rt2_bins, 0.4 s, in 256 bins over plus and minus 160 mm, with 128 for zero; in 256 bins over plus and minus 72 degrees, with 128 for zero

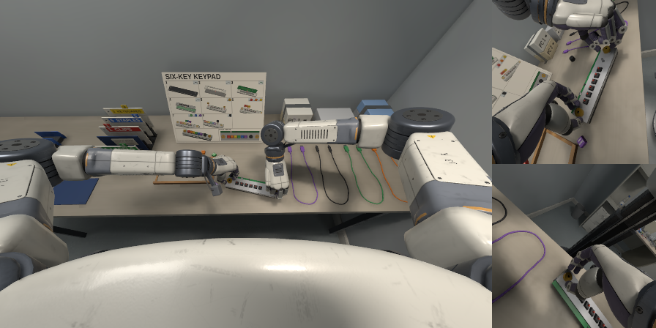R 370 -117 51, 0 1 -100, -99 -17 0, 22, tips 15 28 124, 24 65 125, 6 65 125, -10 40 66, -21 39 60. L 410 68 50, -1 1 -100, -64 77 1, 22, tips 15 -28 124, 24 -65 126, 6 -65 126, -10 -40 66, -22 -39 60. Base. Head 0 58. Camera 119 1 628, 53 0 -85, 0 -100 0

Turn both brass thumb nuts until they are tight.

0 128 128 120 128 128 192 197 128 128 128 128 128 128 128 128 128 128 128 128 128 128 128 128 128 121 127 128 185 196 128 128 128 128 128 128 128 128 128 128 128 128 128 128 128 128 128 128 128 128
